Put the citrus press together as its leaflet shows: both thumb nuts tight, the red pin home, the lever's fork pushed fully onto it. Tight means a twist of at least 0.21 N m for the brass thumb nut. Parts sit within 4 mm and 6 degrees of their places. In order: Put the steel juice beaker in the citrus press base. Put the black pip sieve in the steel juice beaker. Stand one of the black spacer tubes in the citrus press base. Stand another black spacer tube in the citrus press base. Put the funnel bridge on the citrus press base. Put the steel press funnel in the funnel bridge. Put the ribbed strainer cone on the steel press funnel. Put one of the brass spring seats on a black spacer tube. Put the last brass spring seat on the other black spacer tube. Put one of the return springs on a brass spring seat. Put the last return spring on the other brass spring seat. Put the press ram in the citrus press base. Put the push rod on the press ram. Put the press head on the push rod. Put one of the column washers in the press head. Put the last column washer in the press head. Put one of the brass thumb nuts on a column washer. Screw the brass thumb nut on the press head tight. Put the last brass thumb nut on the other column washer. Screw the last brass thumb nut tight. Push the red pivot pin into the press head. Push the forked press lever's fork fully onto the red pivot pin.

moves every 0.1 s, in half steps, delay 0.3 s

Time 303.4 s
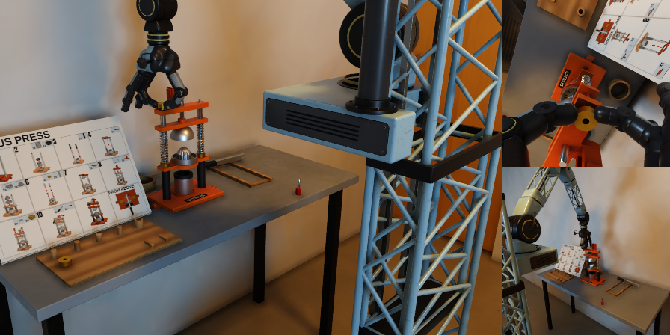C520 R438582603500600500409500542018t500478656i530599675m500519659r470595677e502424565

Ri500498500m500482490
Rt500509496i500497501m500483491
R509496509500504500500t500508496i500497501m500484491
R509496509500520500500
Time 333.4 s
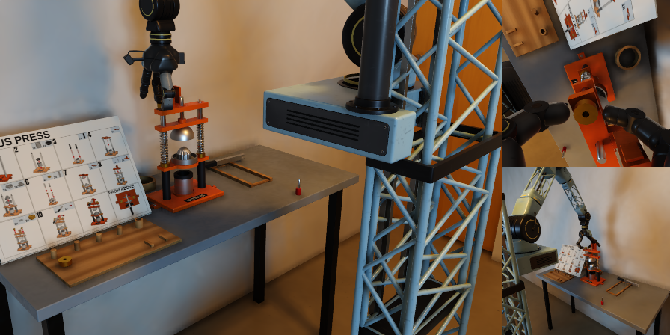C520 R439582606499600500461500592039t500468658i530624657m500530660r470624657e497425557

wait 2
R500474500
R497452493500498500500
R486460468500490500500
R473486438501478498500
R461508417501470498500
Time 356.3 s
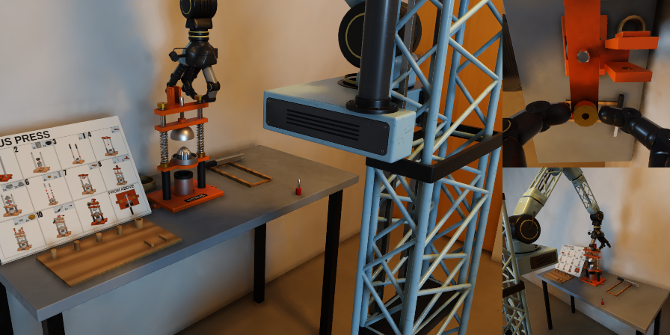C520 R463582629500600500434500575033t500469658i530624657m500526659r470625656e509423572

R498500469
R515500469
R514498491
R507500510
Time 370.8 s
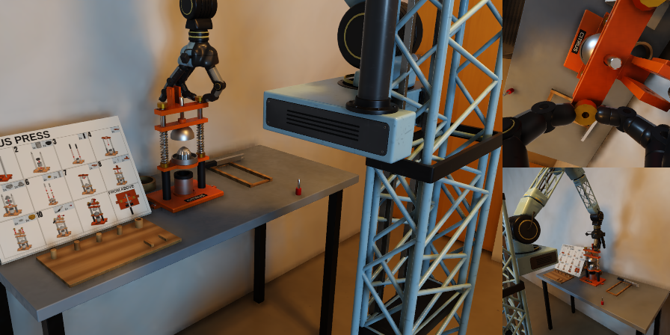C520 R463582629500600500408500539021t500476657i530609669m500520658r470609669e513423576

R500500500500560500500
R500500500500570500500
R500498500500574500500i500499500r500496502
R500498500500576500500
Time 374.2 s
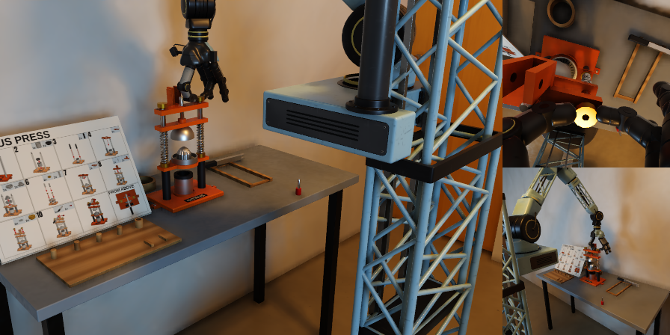C520 R462582630500600500554500584023t500476657i530596676m500521660r470595677e497426560

Rt500495500i500502499m500504500r500502499
Rt500492501i500515492m500507500r500516491
Rt500491501i500517490m500508500r500519489
Ri500516490m500504500r500519488
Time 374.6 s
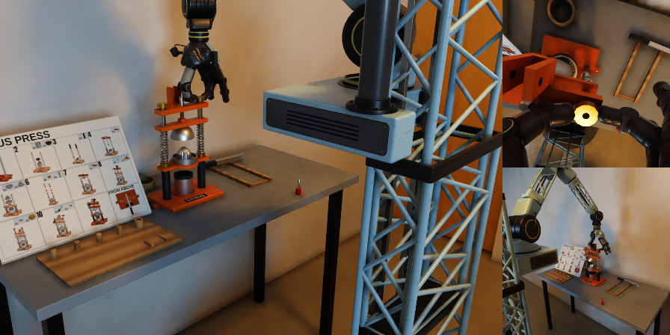C520 R463582629500600500554500584026t500474657i530596676m500523659r470595677e497426560

Rt500494501i500513490m500501501r500515489
Ri500513490r500512491
Rt500497501
Ri500506495r500505496
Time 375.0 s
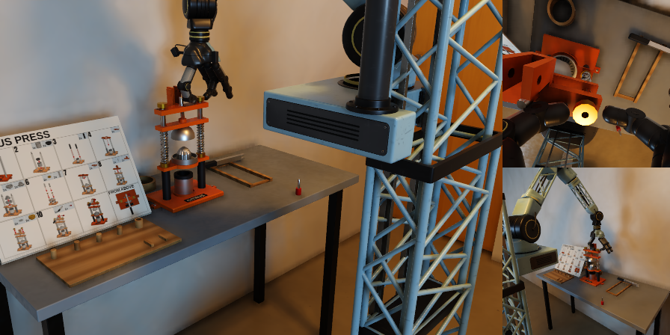C520 R463582629500600500554500584040t500467657i530613667m500530659r470614666e497426560

hold
Rt500499501
hold
R497488498
R498468499t500500501
R511456498502496501500e522476476
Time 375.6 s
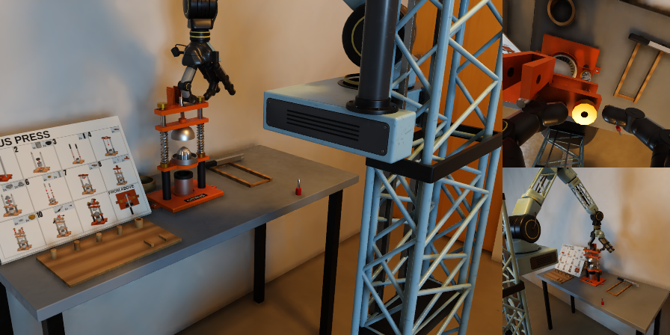C520 R463582629499600500554500584041t500466658i530624657m500530660r470624657e498426560

R536462499505490504500t500502500
R554478497505486506500t500502499
R558492498505486506500t500502499
R543498499504490505500
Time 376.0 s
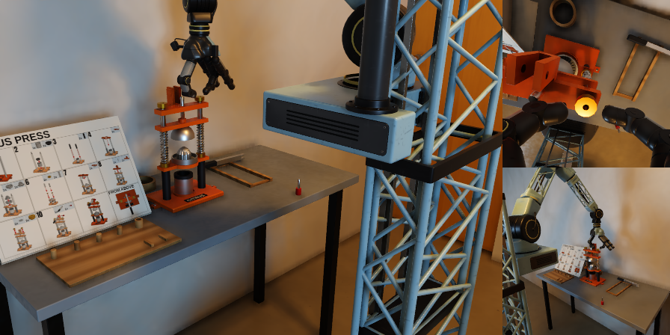C520 R464577629499600501553500585041t500466659i530625657m500530660r470624657e500423557

R518500499
hold
hold
hold
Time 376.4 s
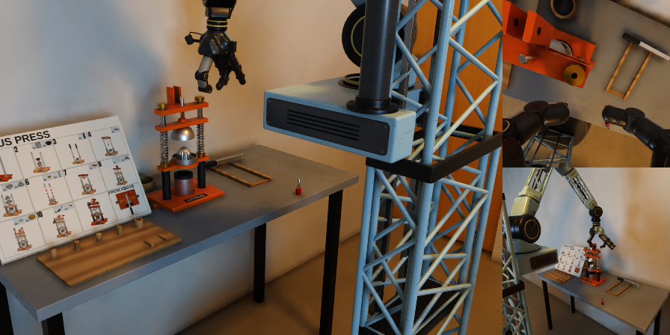C520 R474574629494600504545499589039t500468658i530625657m500530660r470625657e511416557

Rt500498503m500502503
Rt500489511m500515512
Rt500463521m500537519
Rt500448516m500546515
Rt500454507m500540506
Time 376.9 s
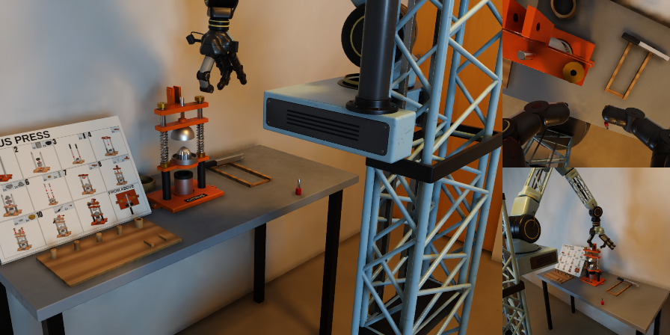C520 R475574628494600504545499589040t500468658i530625657m500530661r470625657e511416557

Rt500471499
Rt500486497m500514498
hold
hold
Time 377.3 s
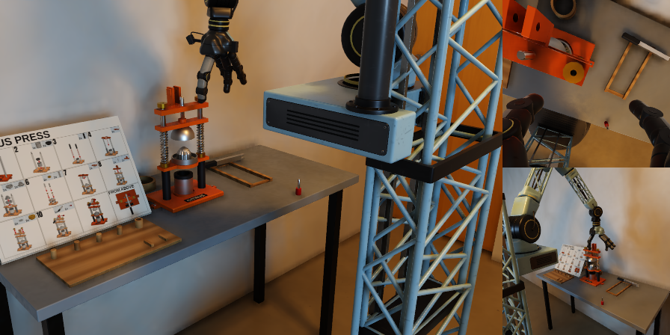C520 R475574628494600504545499589132t500421679i530625657m500576680r470625657e511416557

R517514500502496501500t500502500m500495500
R534528497504490505500t500506499m500491500
R546540498504488508500t500509500m500489500
R550542499504488508500t500510499m500490499
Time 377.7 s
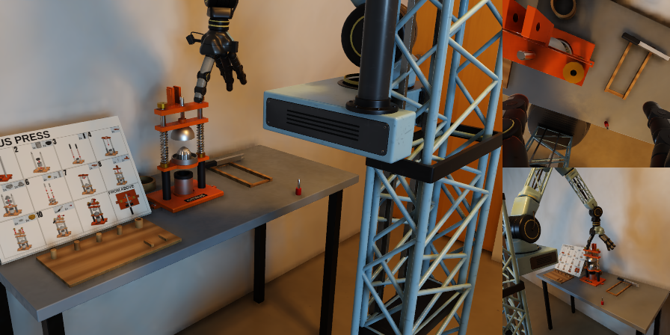C520 R475574628494600504545499589153t500408676i530625657m500590678r470625657e511416557

R547540497505488506500t500510500m500490500e529502541
R544534497504490505500t500508500m500489500e531502539
R540532497504490505500t500507500m500489500e538502547
R536530499503492507500t500507499m500488500e542504551
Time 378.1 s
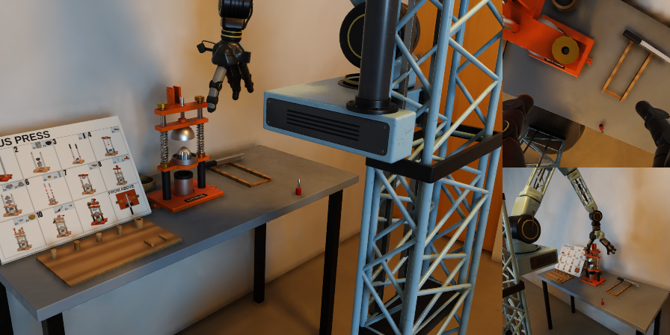C520 R483582628489599506537499593138t500417676i530625657m500578678r470625657e516416565

R533526499501492506500t500507499m500489500e544506549
R528524498502492504500t500508499m500489500
R528524498502492504500t500508500m500489500
R528524498501494506500t500509500m500488500
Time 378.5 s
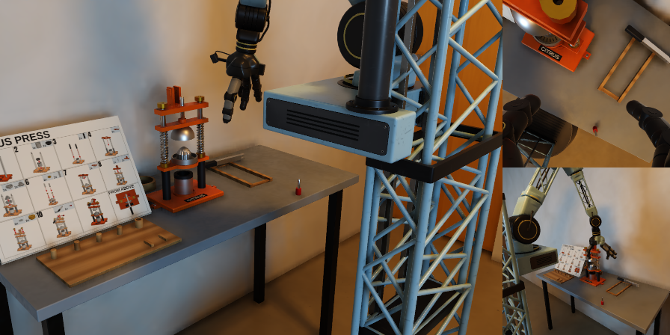C520 R491589628485599508530497595115t500426676i530625657m500564678r470625657e523417574

R528522498501494506500t500509500m500488500
R527522500502494504500t500510500m500488500
R526522499502494504500t500510500m500488500
R526524499501494506500t500510500m500488500
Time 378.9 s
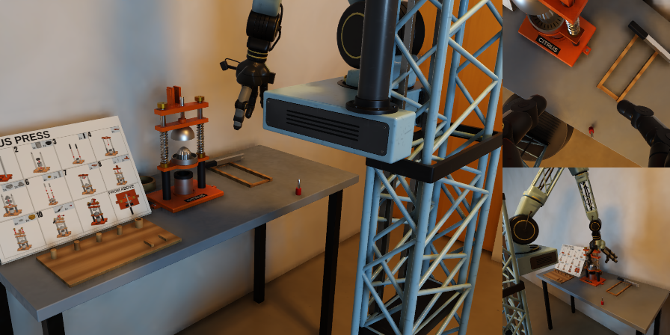C520 R497594627481598508525497597093t500435676i530625657m500551678r470625657e533419585

R527522500501494506500t500509500m500488500
R528522498499492504500t500510500m500489500
R527524497499492504500t500511500m500495500
R528526498501494506500t500512500m500496500
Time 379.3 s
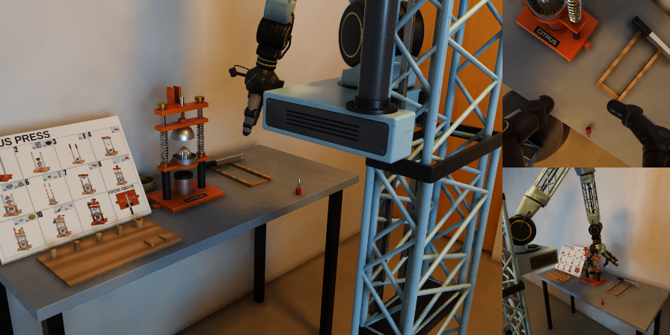C520 R503599627478597508520496598068t500446676i530625657m500537678r470625657e547422595

R534530500503492507500t500512500
R540532499503490507500t500512500
R544538497501488508500t500501499m500497499e594550548
R551544498500488510500t500507498i500496503m500487496r500498502
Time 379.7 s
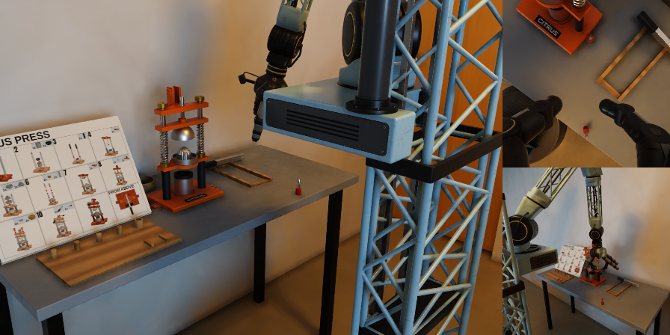C520 R509604626474596508515496599048t500457676i530625657m500528678r470625657e561428605

R557550497500486510500t500502500i500500499m500501500r500500499
R558552498502486511500t500504500i500501499
R558552498502486511500t500503501m500507502r500501499
R558552495500486510500t500501500m500499500
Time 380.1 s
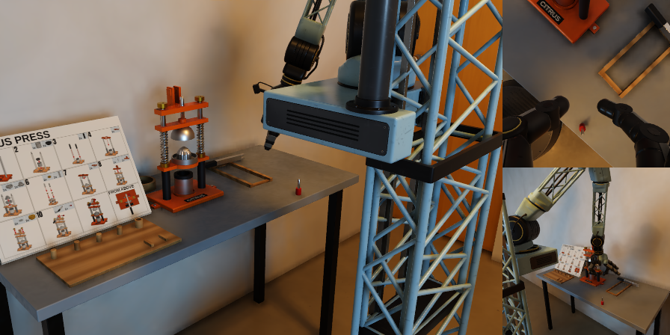C520 R518612626468595506506495600035t500465675i530624658m500523677r470624657e581438616

R557550497500486510500t500507498i500496504m500487496r500501499
R553546499500486510500t500501500i500500501m500501500r500503497
R548540498500488507500t500501501r500504497
R540534497501492506500
